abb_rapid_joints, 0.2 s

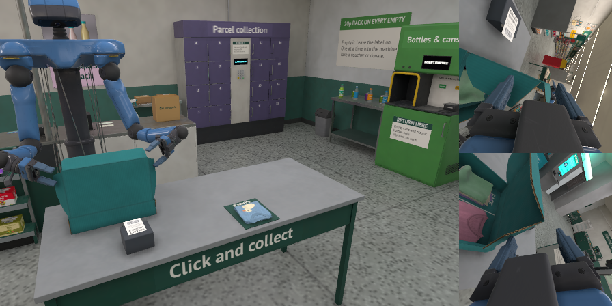R joints 14 4 101 66 -81 -136, 555 -130 293, 47 81 -34, 51 7 86, 83. L joints 37 18 84 72 -103 9, 551 310 304, 44 -83 -34, 15 -30 94, 88. Torso joints 837. Base. Camera 1968 9 830, -84 43 -34, 46 89 -1
T_ROB_R: MoveAbsJ [14.5,4.4,100.8,66.2,-81.0,-136.0], vmax, fine, tool0;
T_ROB_R: g_MoveTo 82.8;
T_ROB_L: MoveAbsJ [36.8,18.1,84.4,72.1,-102.5,8.6], vmax, fine, tool0;
T_ROB_L: g_MoveTo 87.7;
Set_torso [836.8];
Set_base [0.0,0.0,0.0];

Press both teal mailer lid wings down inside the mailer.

T_ROB_R: MoveAbsJ [13.7,2.2,103.0,66.0,-80.4,-135.7], vmax, fine, tool0;
T_ROB_L: MoveAbsJ [37.1,15.9,87.0,72.3,-103.0,9.0], vmax, fine, tool0;
Set_base [0.0,-0.1,0.0];
